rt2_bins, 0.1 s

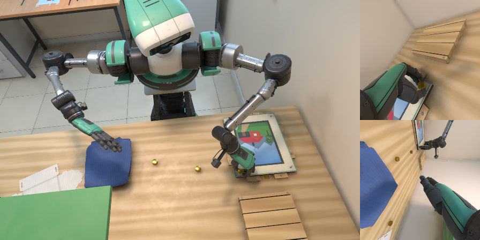R 496 -292 191, 76 -12 -64, 17 99 1, 30, tips 55 104 74, 27 144 97, 5 153 102, -18 145 97, -40 123 85. L 560 273 36, 0 2 -100, -52 -86 -1, 15, tips 15 -31 124, 23 -63 126, 6 -60 125, -10 -41 57, -21 -40 52. Base. Camera 890 51 922, -57 -1 -82, 7 100 -6

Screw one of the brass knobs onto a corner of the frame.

0 128 128 128 128 128 128 175 128 128 128 128 128 128 128 128 128 128 128 128 128 128 128 128 128 128 128 128 128 254 128 128 128 128 128 128 128 128 128 128 128 128 128 128 128 128 128 128
